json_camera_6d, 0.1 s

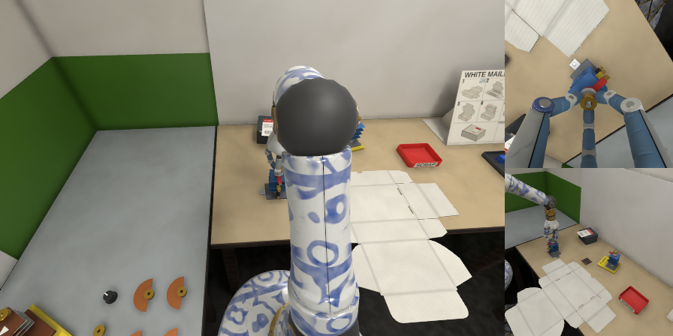R 86 -2 770, 0 68 73, -95 23 -21, 20, tips 0 -19 147, 16 9 147, -15 8 147. Base. Head -15 47. Camera 691, 0 -68 -73
{"arm": {"position": [0.086, -0.002, 0.770], "rotation": [0.310, 0.697, -0.646, -0.951, 0.225, -0.213], "gripper": 0.020, "thumb": [0.000, -0.019, 0.147], "index": [0.016, 0.009, 0.147], "middle": [-0.015, 0.008, 0.147]}, "base": [0.000, 0.000, 0.000], "head": [-0.258, 0.822]}

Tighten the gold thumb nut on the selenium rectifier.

{"arm": {"position": [0.086, -0.001, 0.770], "rotation": [-0.157, 0.719, -0.677, -0.988, -0.117, 0.104], "gripper": 0.005, "thumb": [0.000, -0.011, 0.143], "index": [0.005, 0.003, 0.142], "middle": [-0.005, 0.003, 0.141]}, "base": [0.000, 0.000, 0.000], "head": [-0.258, 0.822]}
